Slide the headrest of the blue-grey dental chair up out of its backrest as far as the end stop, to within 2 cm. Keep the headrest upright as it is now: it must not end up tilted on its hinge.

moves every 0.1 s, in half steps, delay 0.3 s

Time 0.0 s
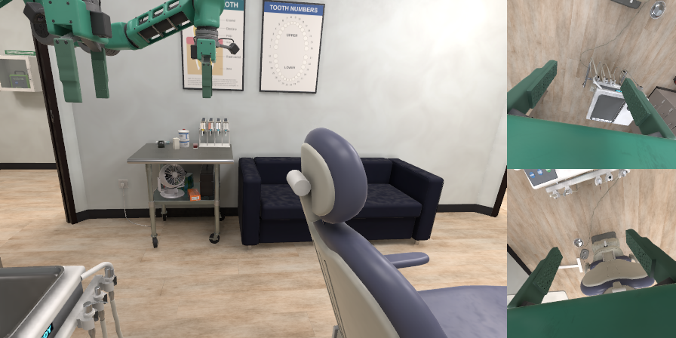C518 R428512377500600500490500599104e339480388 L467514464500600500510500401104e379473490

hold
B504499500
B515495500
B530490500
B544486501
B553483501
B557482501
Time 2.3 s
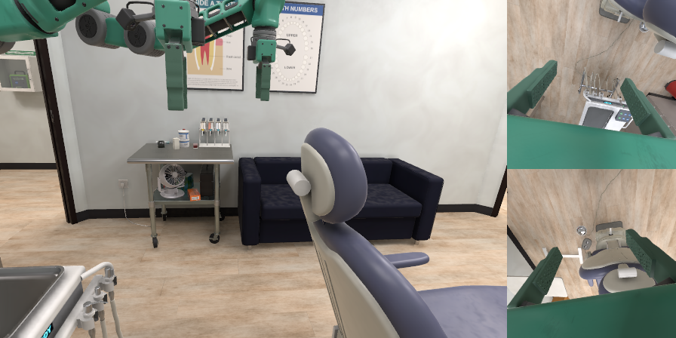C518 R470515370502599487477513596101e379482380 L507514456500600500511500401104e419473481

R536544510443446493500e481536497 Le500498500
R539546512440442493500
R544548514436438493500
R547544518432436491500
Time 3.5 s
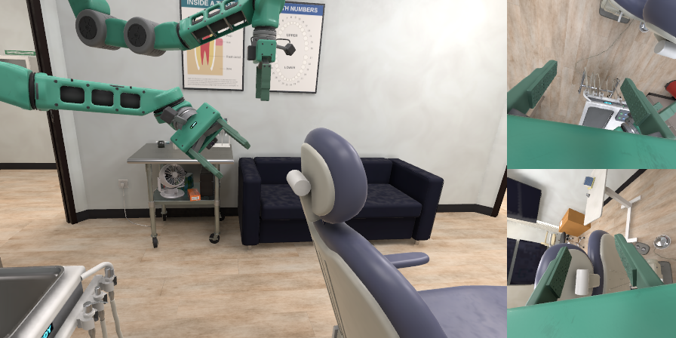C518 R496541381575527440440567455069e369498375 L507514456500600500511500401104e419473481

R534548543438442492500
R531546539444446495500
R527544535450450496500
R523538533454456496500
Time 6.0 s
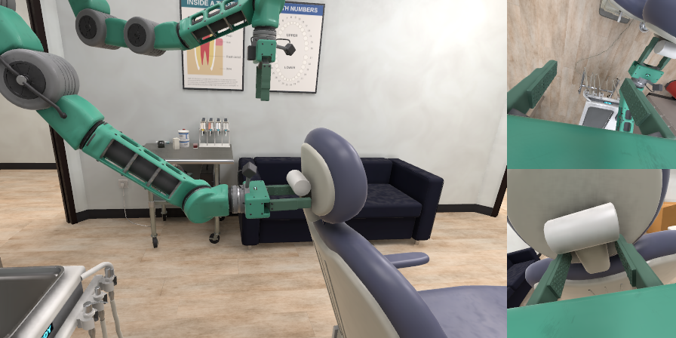C518 R535564401599494509509500400061e404504384 L507514456500600500511500401104e419472481

R498500499500500500490
R498500499500500500490
R498500499500500500490
hold
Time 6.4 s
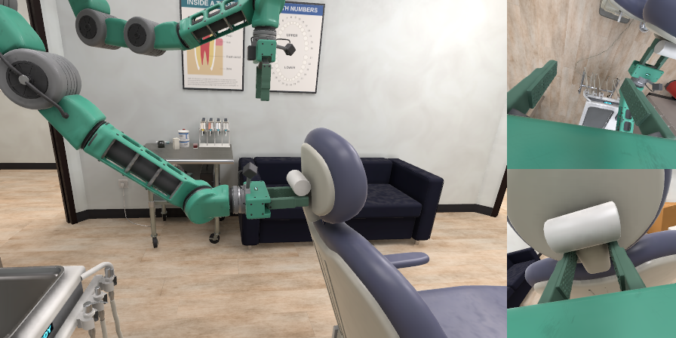C518 R536564401599494509509500400048e404504384 L507514456500600500511500401104e419472481

hold
R503486499501500498500
R506472501501500494500
R504454500
R500434500500502491500
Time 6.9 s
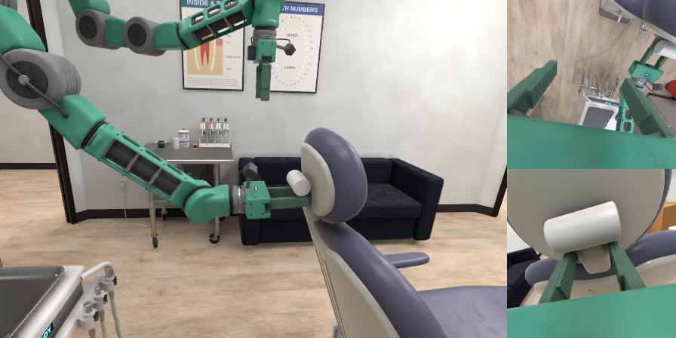C518 R536564401599495509509500400047e403504384 L507514456500600500511500401104e419472481

R494414499501502489500
R491402500
R489396499
R488392498
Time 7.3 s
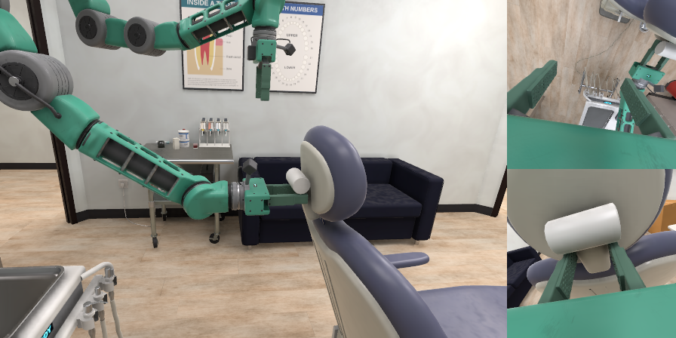C518 R534561401600497509509500400048e397505383 L507513456500600500511500401104e419472481

R488392498
R488396498
R489402499
R494410499
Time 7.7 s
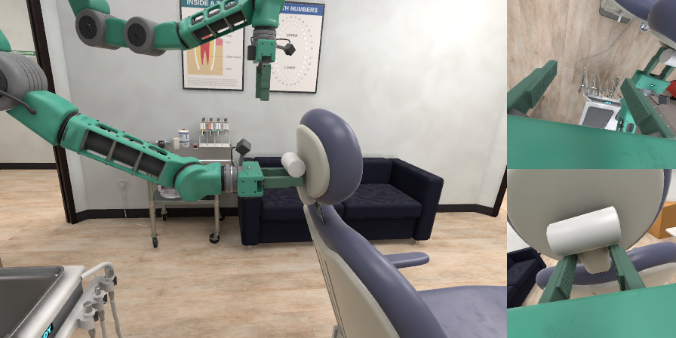C518 R530550400600498509509500400047e386505381 L507513456500600500511500401104e419472481

R496420500
R498426499
R500432500
R503436499
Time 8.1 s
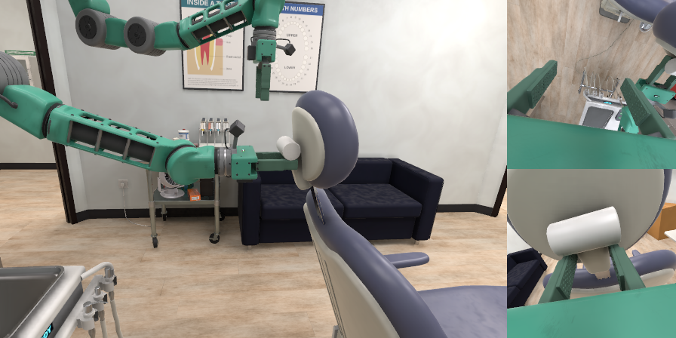C518 R527542400600498509509500400047e379504380 L507514456500600500511500401104e419472481

R503440499
hold
hold
R503456499502502488520
R503472499500502491500
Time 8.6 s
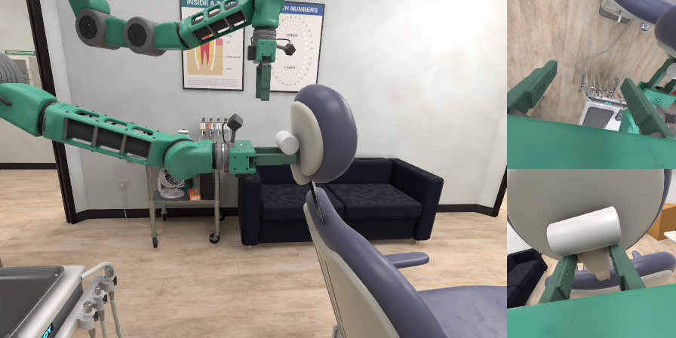C518 R527540400600498509509500400047e378504380 L507513456500600500511500401104e419472481

R501484498
R496496498
R488500496501500494500
R479504498502500496540
R454506494501500498536
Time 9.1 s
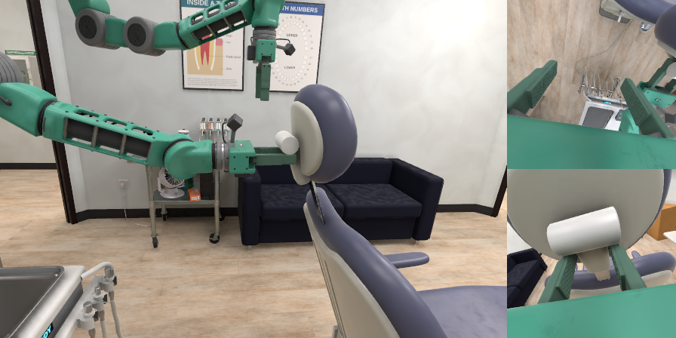C518 R526540400600497508508500400054e378504380 L507514456500600500511500401104e419472481

R430504495
R411502494
R404500493
R412502492
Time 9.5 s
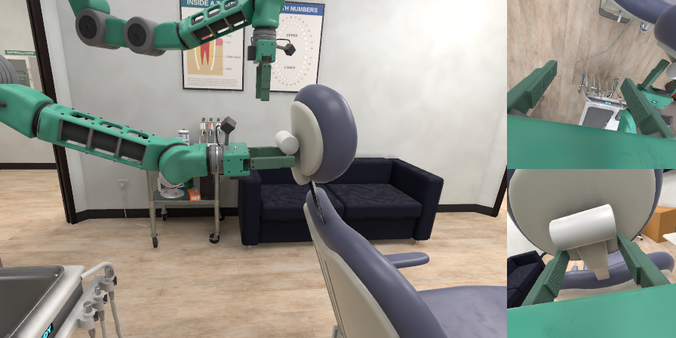C518 R520541399600495508508501400085e371503378 L507514456500600500511500401104e419472481

R431500493
R461498497
hold
hold
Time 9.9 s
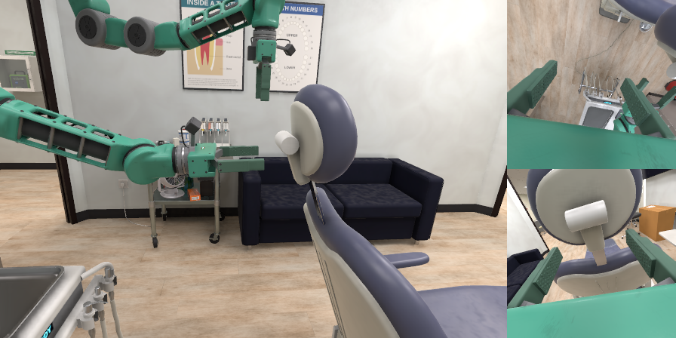C518 R502541397600495508508501400104e356500375 L507514456500600500511500401104e419472481

hold
hold
hold
hold
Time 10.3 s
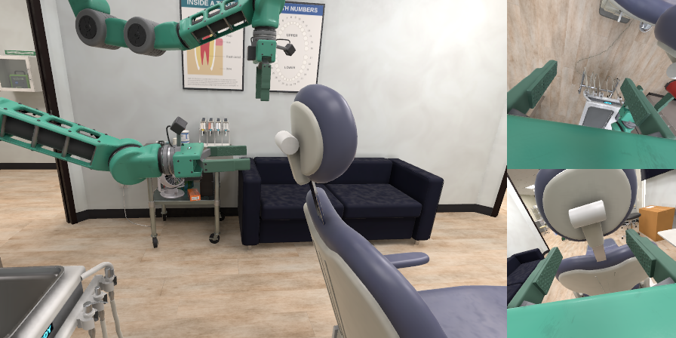C518 R499541397599494508508501400104e355500375 L507514456500600500511500401104e419472481

hold
hold
hold
hold
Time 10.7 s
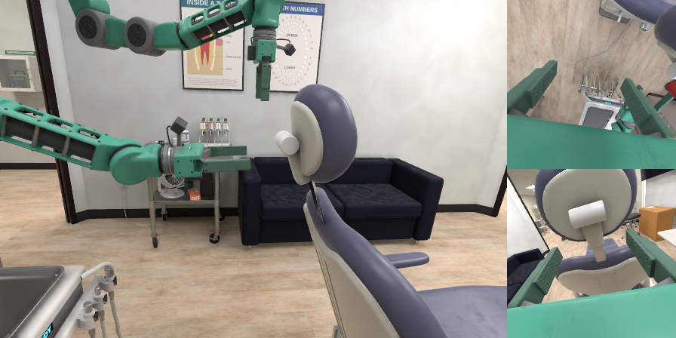C518 R499541397599494508508501400104e355500375 L507514456500600500511500401104e419472481

hold
hold
hold
hold
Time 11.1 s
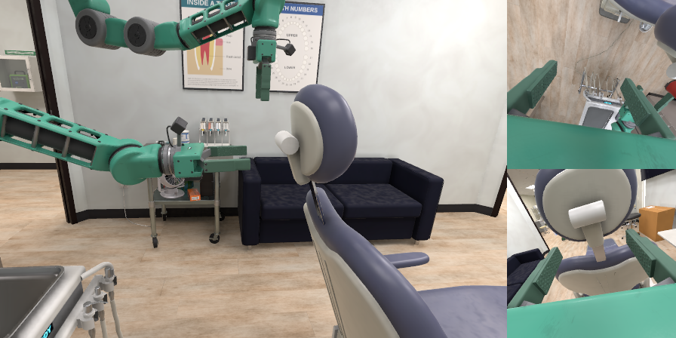C518 R499541397599494508508501400104e355500375 L507514456500600500511500401104e419472481

done
